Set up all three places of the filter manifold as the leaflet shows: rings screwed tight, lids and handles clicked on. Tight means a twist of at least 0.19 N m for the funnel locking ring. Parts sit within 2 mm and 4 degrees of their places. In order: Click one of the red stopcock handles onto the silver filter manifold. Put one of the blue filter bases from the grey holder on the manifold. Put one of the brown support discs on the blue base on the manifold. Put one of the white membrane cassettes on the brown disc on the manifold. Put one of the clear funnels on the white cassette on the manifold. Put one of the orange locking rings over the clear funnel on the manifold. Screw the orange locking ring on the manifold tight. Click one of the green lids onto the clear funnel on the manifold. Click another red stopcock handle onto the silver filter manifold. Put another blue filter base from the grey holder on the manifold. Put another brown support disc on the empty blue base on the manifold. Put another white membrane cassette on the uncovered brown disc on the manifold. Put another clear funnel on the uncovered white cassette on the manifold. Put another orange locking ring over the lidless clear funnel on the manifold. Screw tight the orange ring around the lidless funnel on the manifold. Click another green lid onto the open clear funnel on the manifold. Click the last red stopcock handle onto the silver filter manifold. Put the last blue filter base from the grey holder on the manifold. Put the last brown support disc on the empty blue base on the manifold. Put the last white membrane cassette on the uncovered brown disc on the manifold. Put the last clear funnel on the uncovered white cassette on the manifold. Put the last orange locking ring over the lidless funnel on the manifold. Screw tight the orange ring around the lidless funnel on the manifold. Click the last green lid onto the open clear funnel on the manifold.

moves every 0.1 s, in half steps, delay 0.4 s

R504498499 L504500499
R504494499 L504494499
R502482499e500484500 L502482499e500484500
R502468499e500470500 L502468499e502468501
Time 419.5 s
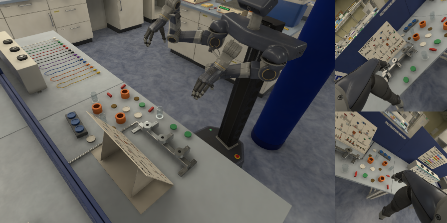C543 R488637547500600500415500448096t515488623i521606624m504606625r487607622l472604602e517648606 L551657455500600500585500552096t515512623i521394624m504394625r487393622l472396602e574664513

R504456499e500458500 L504456499e500458500
R504446499e499450498 L504448499e497452497
R504444499e497448497 L502446499e497450497
R504450499e499454498 L502452499e498454499
R502458499e501460498 L504458501e500460500
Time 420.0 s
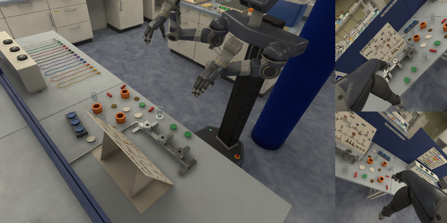C543 R488632547500600500415500448096t515488623i521606624m504606625r487607622l472604602e517644606 L551652455500600500585500552096t515512623i521394624m504394625r487393622l472396602e574660513

R502460499e500462500 L504460501e502462501
R504456499e500458500 L502456499e500458500
R504456499e500458500 L502458499e500458500
R504462499e500464500 L504464499e501464502
R504476499e501476502 L504476499e505474504
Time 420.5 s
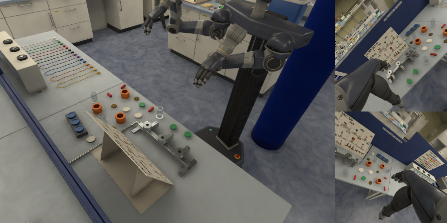C543 R488619547500600500415500448096t515488623i521606624m504606625r487607622l472604602e517631605 L551638455500600500585500552096t515512623i521394624m504394625r487393622l472396602e574647512

R502490499
hold
hold
hold
R504496499
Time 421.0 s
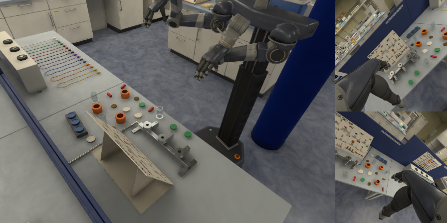C543 R488610547500600500415500448096t515488623i521606624m504606625r487607622l472604602e517621606 L551629455500600500585500552096t515512623i521394624m504394625r487393622l472396602e574637513

hold
B505501502
B512503505
B520505509
B528507512
B535509515
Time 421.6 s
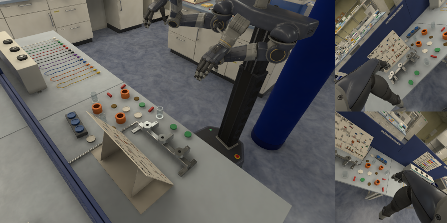C543 R488610546500600500415500448096t515488623i521606624m504606625r487607622l472604602e517621605 L551629455500600500585500552096t515512623i521394624m504394625r487393622l472396602e574636512

B541510517
B546511520
B549513522
B551514522
B553514523
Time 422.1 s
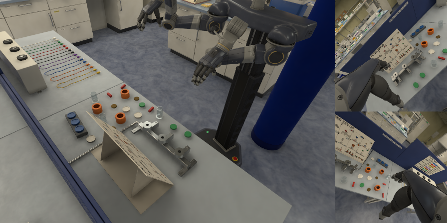C543 R479610532500600499417500445096t515488623i521606624m504606625r487607622l472604602e506621592 L546629443500600500583500555096t515512623i521394624m504394625r487393622l472396602e567636501

B554513523
B553513523
B550513522
B547512520
B542510518
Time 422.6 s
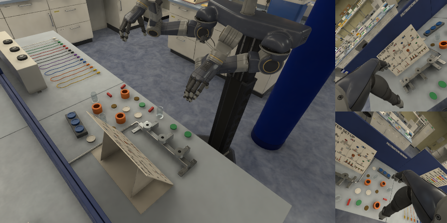C543 R461610499500600500421500438096t515488623i521606624m504606625r487607622l472604602e483621561 L535629415500600500578500562096t515512623i521394624m504394625r487393622l472396602e551636476

B536509516
B530508513
B523506510
B516503507
hold
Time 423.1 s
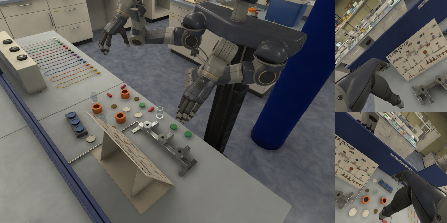C543 R445610462500600500427500431096t515488623i521606624m504606625r487607622l472604602e460621524 L526630385500600500573500569096t515512623i521394624m504394625r487393622l472396602e536636446

hold
hold
hold
hold
hold
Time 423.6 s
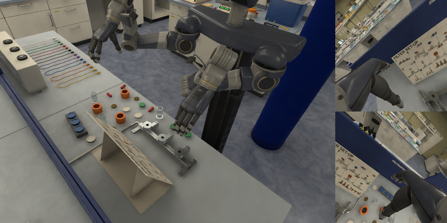C543 R440610450500600500429500429096t515488623i521606624m504606625r487607622l472604602e456621515 L523630375500600500571500571096t515512623i521394624m504394625r487393622l472396602e533636438

hold
hold
hold
hold
hold
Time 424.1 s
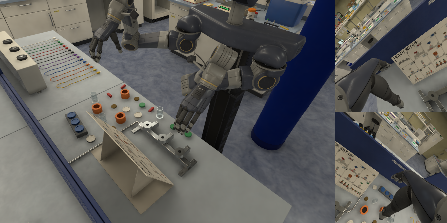C543 R441610451500600500429500429096t515488623i521606624m504606625r487607622l472604602e456621515 L524629376500600500571500571096t515512623i521394624m504394625r487393622l472396602e533636438

hold
Ri501500500r500487501l500497502
Ri502500500m501500500r500460494l502476507
Ri502500500m502500500r502440468l506444494
Rr503451451l507440465
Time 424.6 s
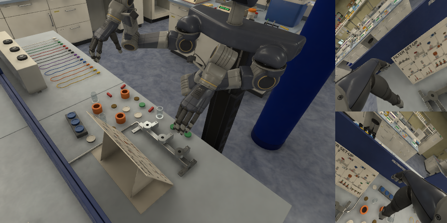C543 R441610451500600500429500430096t515488623i521606624m504606625r487607622l472604602e456621515 L524629376500600500571500571096t515512623i521394624m504394625r487393622l472396602e533636438

Rr503478455l504465454
Rl501493468
Rl500501487
Rr500500498
Rr500500499l501500497
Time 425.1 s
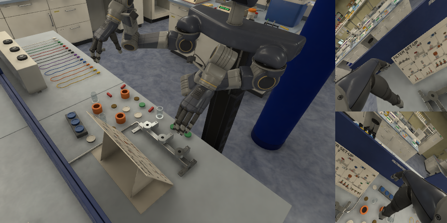C543 R441610451500600500429500430096t515488623i523605624m506606625r489544591l478546594e456621515 L524629376500600500571500571096t515512623i521394624m504394625r487393622l472396602e533636438

L504498493498500501500
L505494483495498503500e500510479
L506492475491498503500e504518468
L509492465488498505500e505522462
L511490457486498504500e507526450
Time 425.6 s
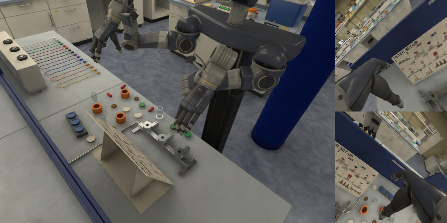C543 R441610451500600500429500430096t515488623i523606624m506606625r490540567l479539561e456621515 L523629376500600500571500571096t515512623i521394624m504394625r487393622l472396602e533636438

L512490453482498503500e512532441
L514490448480498504500e520538435
L514492446480500504500e528540429
L519496445481500500500e535542425
L521502444480502498500e544546424
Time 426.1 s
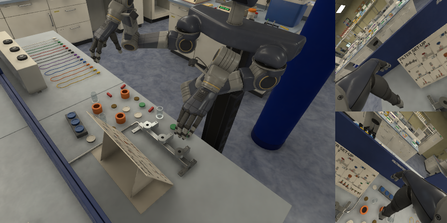C543 R441610451500600500429500430096t515488623i523606624m506606625r490540566l479539560e456621515 L524627368497600490569509572096t515512623i521394624m504394625r487393622l472396602e534641429

L523508446482504497500e554548426
L527516452485506495500e563546429
L530526457490508493500e572548434
L531538461494510492500e578546442
L533546468499510491500e584546452
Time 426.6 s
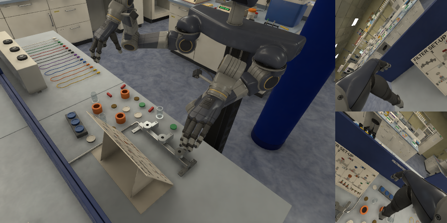C543 R441610451500600500429500430096t515488623i523606624m506606625r490540566l479539560e456621515 L528626350497595470570524568096t515512623i521394624m504394625r487393622l472396602e545654405

L537554476502510492500e586544464
L538560484507512492500e587540474
L538566491511512493500e586536484
L538568499514510494500e583534494
L538568507518510495500e577530502
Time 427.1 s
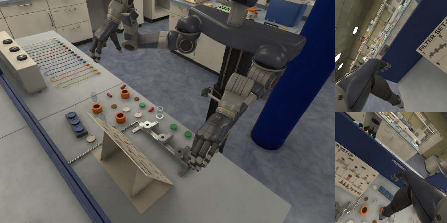C543 R441610451500600500429500430096t515488623i523606624m506606625r490540566l479539560e456621515 L535634340502593464576523561096t515512623i521394624m504394625r487393622l472396602e562664392

L538564514521508498500e569526508
L535560517521508500500e560522514
L531552522520508502500e554520516
L526546525520506502500e545516518
L522538523518504503500e537512517
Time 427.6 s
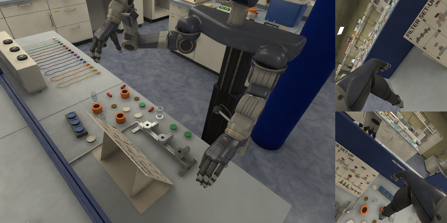C543 R441610451500600500429500430096t515488623i523606624m506606625r490540566l479539560e456621515 L545653339505596474583511554096t515512623i521394624m504394625r487393622l472396602e585674389

L519530520515504505500e528510517
L513524519511502503500e521508515
L510516516510502503500e515504511
L507508511506502502500e509502505
L505504504
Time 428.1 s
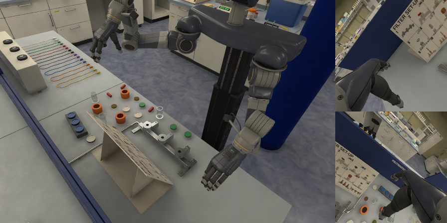C543 R441610451500600500429500430096t515488623i523606624m506606625r490540566l479539560e456621515 L553668346502600494587502550096t515512623i521394624m504394625r487393622l472396602e601680395

L502502501502500501500
L502500501
hold
hold
hold
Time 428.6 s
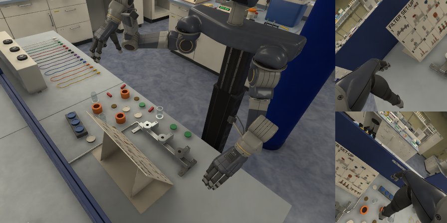C543 R441610451500600500429500430096t515488623i523606624m506606625r490540566l479539560e456621515 L555671349500600499588500548096t515512623i521394624m504394625r487393622l472396602e603681396

hold
L504498501
hold
L504498501
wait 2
R500500521500506500500t500504501i500493501m500496500e504492526
R496502547500514500500t500512501i500485501m500488500e511488553
R491502577500524500500i500486500m500488500e523482589
R489504599500532500500t500513500i501489500m500488500e539474612
R488508607500534500500t500512500i501488500m500488500e554474619
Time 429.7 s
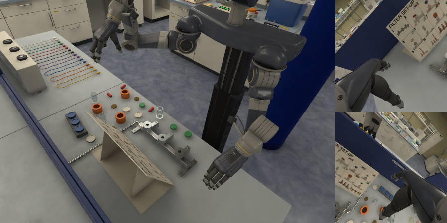C543 R441610451500600500429500430096t515488623i523606624m506606625r490540566l479539560e456621515 L555671349500600500587500548096t515512623i521394624m504394625r487393622l472396602e603681396

R489514605500534500500t500513500i500494500m500488500e567474617
R489516603500536500500t500506500i500495500m500490500e578474607
R488520603500536500500t500504500i500497500m501495500e583478592
R488528601500534500500t500499500i500499500m501500500e575500571
R489534599500534500500t500504500i500498500m500498500r500500499e564522551
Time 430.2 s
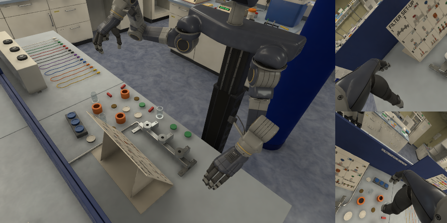C543 R438612472500600500414500448067t515505624i524585625m506589625r490540566l479539560e464615541 L555671349500600500587500548096t515512623i521394624m504394625r487393622l472396602e603681396

R489540597500534500500t500503500m500499500e552544537
R489548593500536500500t500504500i500497500m500497500e548554529
R490556589502536501500t500509499i499495499m500495499r500501498l500501498
R491560585502534501500t499500500i499500500m499500500r499500500l499500500
R493566579502534501500t500498500i500502500m500502500r500500501l500500501e535572502
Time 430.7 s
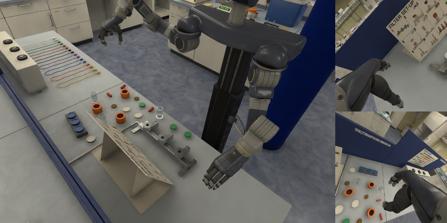C543 R434619500500600500402500479053t515512624i524580625m507580625r490540566l479539560e485614564 L555671349500600500587500549096t515512623i521394624m504394625r487393622l472396602e603681396

R494572574502534501500e522598484
R493580565500534500500e516608467
R493586558500536500500e519608458
R495592551502536501500e523598453
R498596541502534501500e527592446
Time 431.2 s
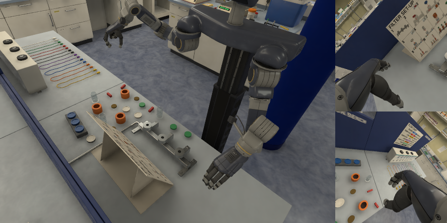C543 R431635525500600500401500513046t515517624i523578625m506578625r490540566l478539559e498630569 L555671349500600500587500548096t515512623i521394624m504394625r487393622l472396602e603681396

R498598535502534501500e528584442
R498600529502536501500e529580433
R497602524502536501500e525578418
R499604518502534501500e522574406
R500604513502534501500e523564403
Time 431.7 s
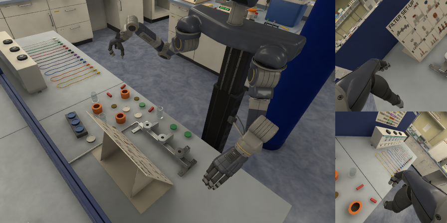C543 R428662541500600499412500548048t515516624i524579625m506579625r490540566l479539560e507663554 L555671349500600500587500548096t515512623i521394624m504394625r487393622l472396602e603681396

R500602508502534501500e520550408
R501584504502528501500e515532429
R503560503500520500500e510518453
R503532503500510500500
R502510501
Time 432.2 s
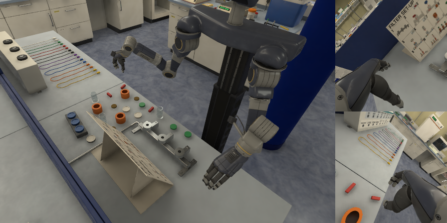C543 R428691547500600500433500574048t515516624i524579625m506579625r490540566l479539560e513681530 L555671349500600500587500549096t515512623i521394624m504394625r487393622l472396602e603681396

hold
hold
hold
hold
R502496501
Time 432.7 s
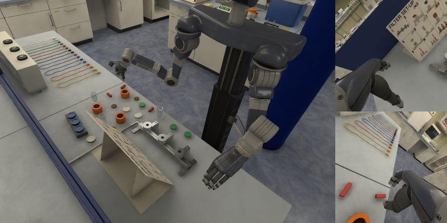C543 R428702547500600500442500582048t515516624i524579625m506579625r490540566l479539560e515684524 L555671349500600500587500548096t515512623i521394624m504394625r487393622l472396602e603681396

hold
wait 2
R506516508e508506486
R508536515e515512471
R507550511e517514463
R503556503e518510468
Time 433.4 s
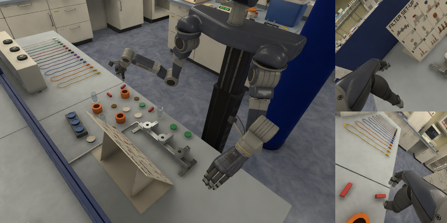C543 R428702547500600500442500582048t515516624i524579625m506579625r490540566l479539560e515684524 L555671349500600500587500548096t515512623i521394624m504394625r487393622l472396602e603681396

R502558501
R504554501
R502532501
hold
R502498501
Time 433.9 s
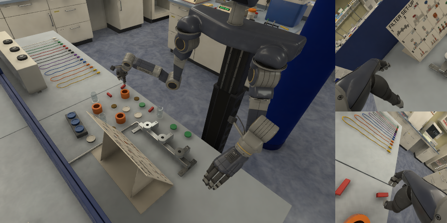C543 R428712549500600500442500582048t515516624i524579625m506579625r490540566l479539560e518686518 L555671349500600500587500548096t515512623i521394624m504394625r487393622l472396602e603681396

hold
R502500501
R502504501
R502508501
R502508501
R502508501
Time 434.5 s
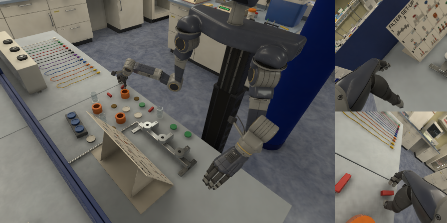C543 R429720549500600500442500582048t515516624i524579625m506579625r490540566l479539560e520687516 L555671349500600500587500548096t515512623i521394624m504394625r487393622l472396602e603681396

R502510501
R502510501
R502512501
R502500501
hold
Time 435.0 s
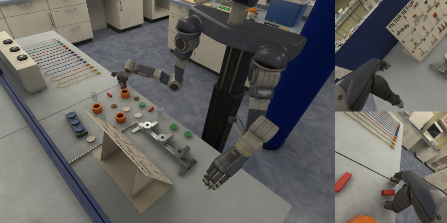C543 R429722549500600500442500582048t515516624i524579625m506579625r490540566l479539560e520687515 L555671349500600500587500548096t515512623i521394624m504394625r487393622l472396602e603681396

hold
hold
hold
hold
R501498498500498500500
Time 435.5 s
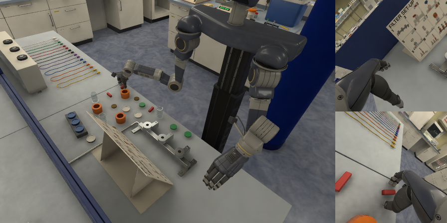C543 R429722549500600500442500582048t515515624i524578625m506578625r490540566l479539560e520687515 L555671349500600500587500549096t515512623i521394624m504394625r487393622l472396602e603681396

R501496498i500500501
R500496500
hold
Ri500500499
hold
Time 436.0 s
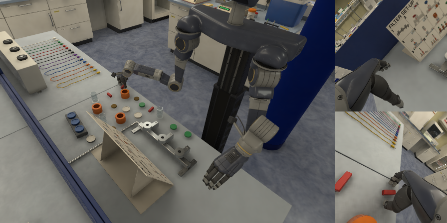C543 R429722549500600500442500581048t515515624i524579625m506579625r490540566l479539560e521687515 L555671349500600500587500548096t515512623i521394624m504394625r487393622l472396602e603681396

Rt500504500i500495499m500496500
Rt500505500i500495500m500495500
Rm500495500
Rt500504500i500496500m500495500
Rt500503500i500496500m500495500
Rt500503500i500496500m500495500
Rt500504500i500496500m500495500
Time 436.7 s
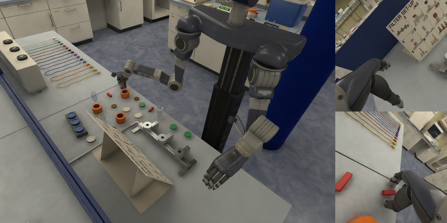C543 R428722549500600500442500581040t515519624i524574625m506575625r490540566l479539560e520687515 L555671349500600500587500548096t515512623i521394624m504394625r487393622l472396602e603681396

Ri500496500m500495500
Rt500504500i500496500m500495500
Rt499504500i500496500m500495500
Rt499504500i500496500m500495500
Rt500504500i500496500m500495500
